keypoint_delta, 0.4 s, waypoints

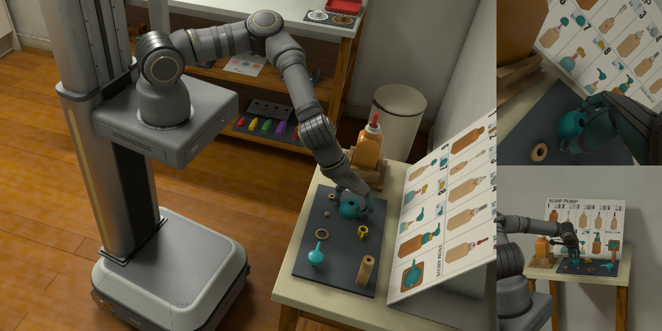R 258 787 721, -1 100 0, 89 1 -46, 47, tips 13 9 105, 20 69 106, 5 68 105. Base. Camera 812, 2 68 74, 100 -3 0

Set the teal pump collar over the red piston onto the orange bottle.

R500500500504500498496500502t500498500i500494500m500496500 B500500500
